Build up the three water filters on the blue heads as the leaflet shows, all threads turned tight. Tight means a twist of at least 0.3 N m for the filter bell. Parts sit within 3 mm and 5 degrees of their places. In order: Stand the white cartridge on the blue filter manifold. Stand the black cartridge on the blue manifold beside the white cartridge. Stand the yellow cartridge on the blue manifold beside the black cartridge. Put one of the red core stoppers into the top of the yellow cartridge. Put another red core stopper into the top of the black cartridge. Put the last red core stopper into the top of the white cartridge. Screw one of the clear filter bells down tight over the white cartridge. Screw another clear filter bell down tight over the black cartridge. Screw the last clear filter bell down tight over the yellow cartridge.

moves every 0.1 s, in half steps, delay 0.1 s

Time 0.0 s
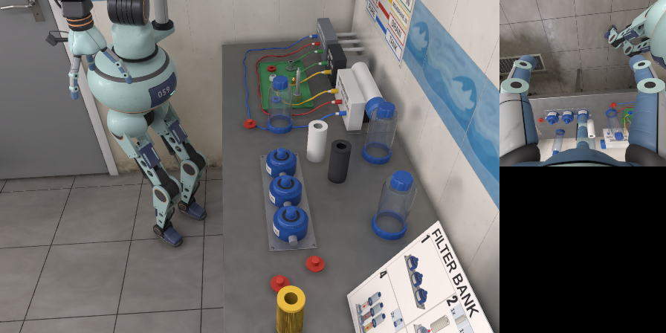C542 R391649502500600499554501584142t500418647i571541647m429541647e400553583

hold
B500499501
B502497502
B504494504
B505491507
B507488509
B508485512
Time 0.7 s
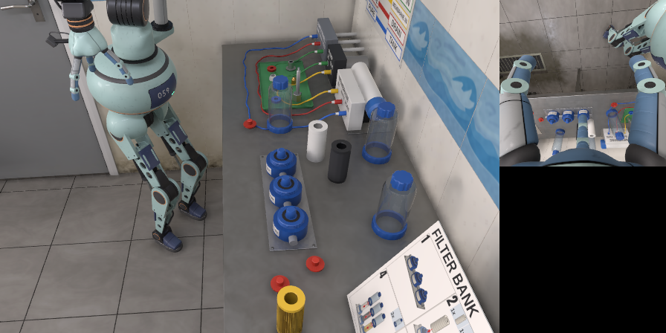C542 R393649498500600499552501585142t500418647i571541647m429541647e400553578

B510482514
B512480515
B513478517
B514476519
B516473521
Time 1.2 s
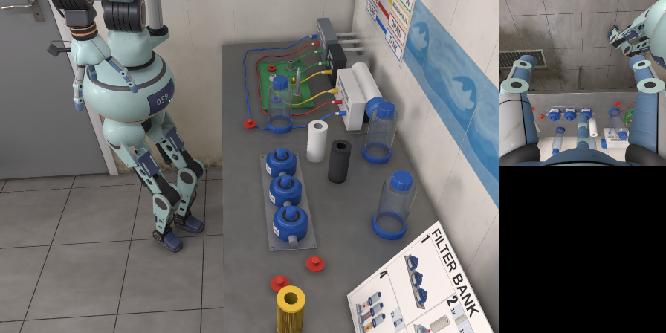C542 R399649486500600499547501588142t500418647i571541647m429541647e402553566

B517470523
B518469524
B520467525
B520466526
B521465528
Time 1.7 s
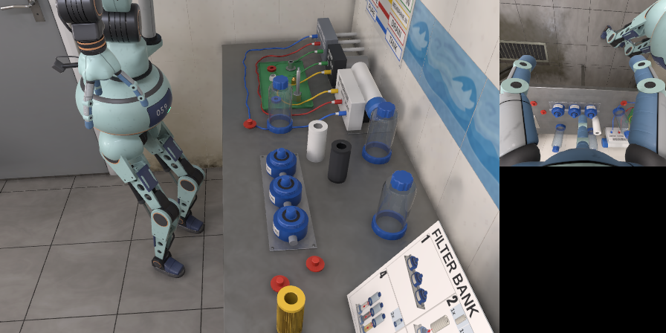C542 R410649467500600499539501592142t500418647i571541647m429541647e405553546

B522464529
B522463529
B523461530
B523461530
B523461530
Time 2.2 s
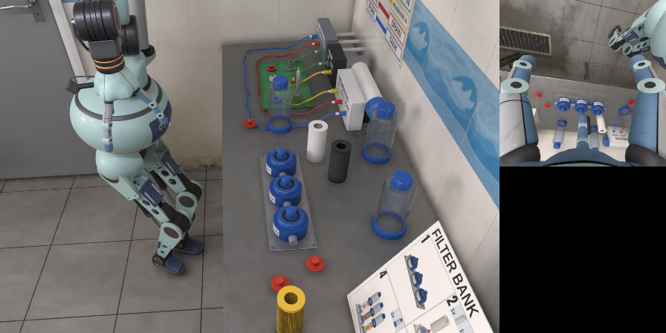C542 R425649446500600499529501596142t500418647i571541647m429541647e412553524

B523462530
B523462530
B523462530
B522463529
B521463528
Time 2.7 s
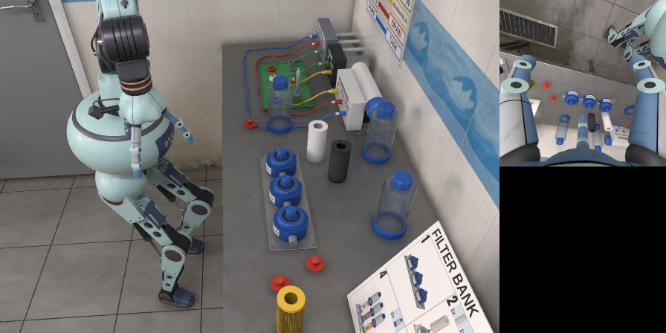C542 R442649428500600499519501598142t500418647i571541647m429541647e420553506

B521465527
B520466526
B519467525
B518469524
B517472523
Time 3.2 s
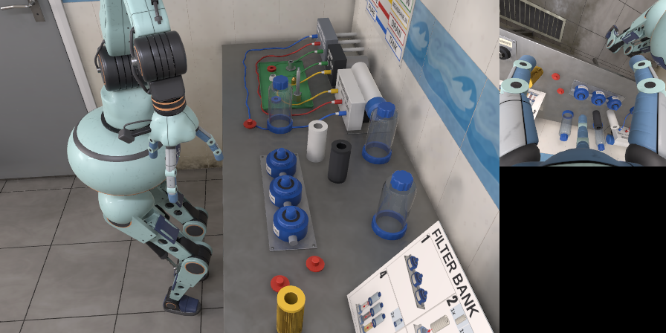C542 R460649411500600499508501600142t500418647i571541647m429541647e430553486

B516474521
B515475519
B513478517
B511480515
B509483513
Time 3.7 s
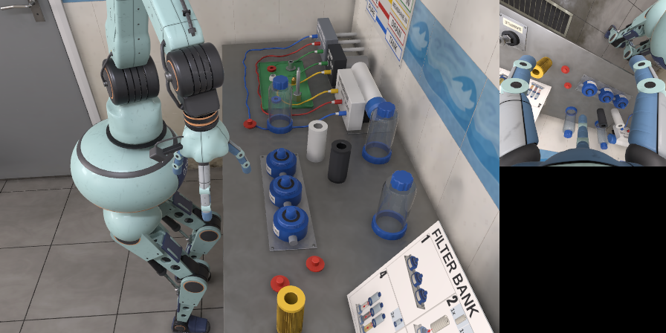C542 R475649400500600499501501600142t500418647i571541647m429541647e439553473

B508486511
B506489509
B505492506
B503494504
hold
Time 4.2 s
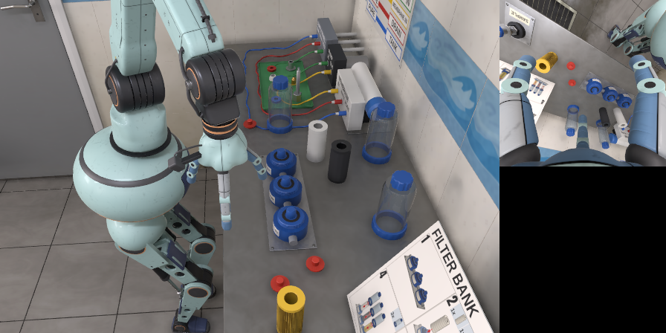C542 R483649395500600499497501600142t500418647i571541647m429541647e444553466

hold
hold
hold
hold
R509504516500502500500t500502500i498499500m502499500
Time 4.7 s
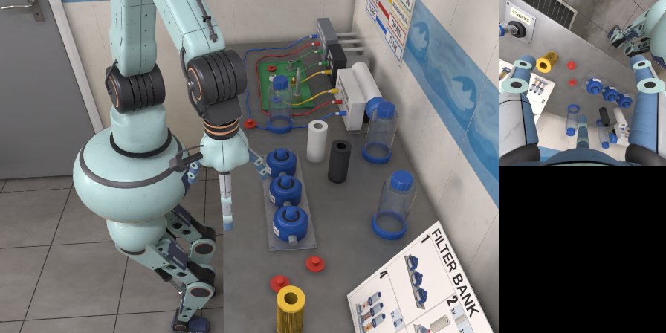C542 R483649394500600499496501600142t500418647i571541647m429541647e444553466

R519508536t500512500i490494500m510494500
R528514558500502500500i490494500m510494500
R536518573t500510499i491495499m509495499
R543520583t500507499i491495499m509495499
R546522590500498500500t500506500i490495500m510495500
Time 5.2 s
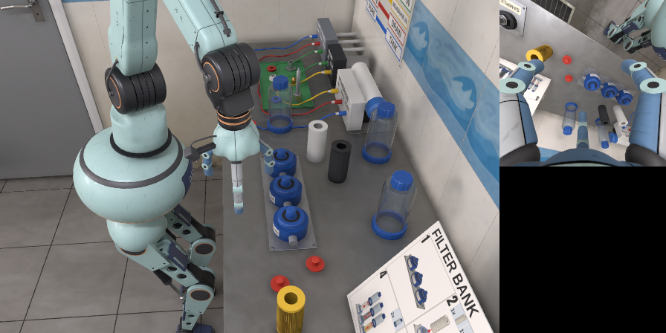C542 R489652406500600499498501600123t500430647i560535647m440535647e443552471

R546524590501496499500t500506500i489494500m511494500
R546526590503494500500t500506500i489494500m511494500
R548524589503494500500t500507500i496497500m504497500
R548524589501494499500t500508500i496497500m504497500
R546526590501494499500t500508500
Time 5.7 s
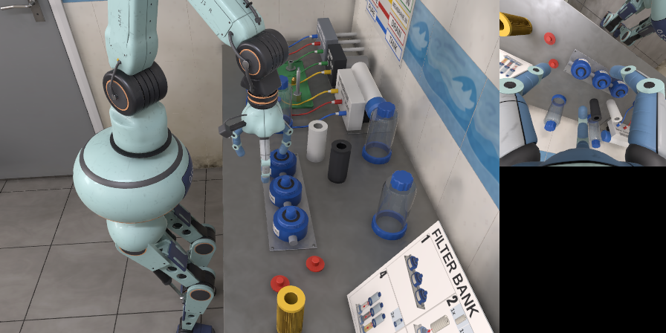C542 R504659433500600499494501600094t500442646i546527647m454527647e443552478

R546526590501494499500t500499500i496498500m504498500
R548526589501494499500t500508500i483491498m517491498
R548528589501494499500t500503500i499500500m501500500
R548528589503494500500t500504500
R548528589501494499500
